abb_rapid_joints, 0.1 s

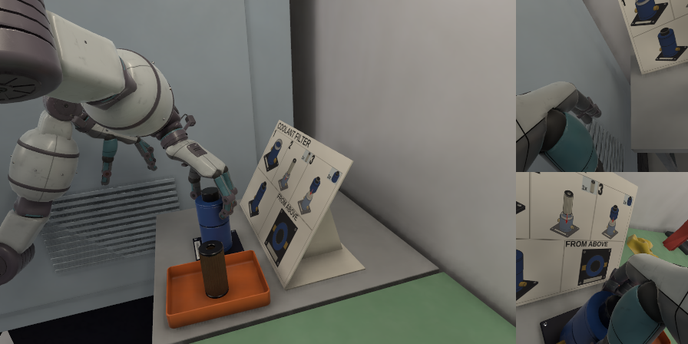R joints -33 128 49 109 -108 90 -47, 715 -389 126, 1 1 -100, 22 -98 -1, 71, tips 22 12 153, 30 103 154, 6 103 154. L joints 55 -23 -22 121 -29 -115 6, 643 -73 161, 0 0 -100, -100 0 0, 119, tips 21 14 152, 30 -130 154, 6 -130 154. Torso joints 405. Base. Camera 332 -1001 481, 62 70 -36, 73 -68 -7
T_ROB_R: MoveAbsJ [-32.5,128.3,48.9,109.1,-108.2,90.4,-47.5], vmax, fine, tool0;
T_ROB_R: g_MoveTo 70.8;
T_ROB_R: Set_thumb [22.5,11.9,153.4];
T_ROB_R: Set_index [29.9,103.1,154.4];
T_ROB_R: Set_middle [5.6,103.1,154.4];
T_ROB_L: MoveAbsJ [55.4,-23.5,-22.2,120.5,-28.9,-115.1,6.0], vmax, fine, tool0;
T_ROB_L: g_MoveTo 119.0;
T_ROB_L: Set_thumb [21.4,13.5,151.9];
T_ROB_L: Set_index [29.9,-129.6,153.6];
T_ROB_L: Set_middle [5.8,-130.1,154.5];
Set_torso [404.9];
Set_base [0.0,0.0,0.0];

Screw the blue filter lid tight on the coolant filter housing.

T_ROB_R: MoveAbsJ [-35.7,133.5,51.1,100.4,-94.4,99.6,-28.6], vmax, fine, tool0;
T_ROB_R: g_MoveTo 56.0;
T_ROB_R: Set_thumb [22.3,30.5,152.2];
T_ROB_R: Set_index [30.0,91.6,153.8];
T_ROB_R: Set_middle [5.9,94.9,153.3];
T_ROB_L: MoveAbsJ [55.5,-23.5,-22.1,120.6,-28.9,-115.3,6.0], vmax, fine, tool0;
Set_torso [403.8];
Set_base [0.1,0.0,0.0];
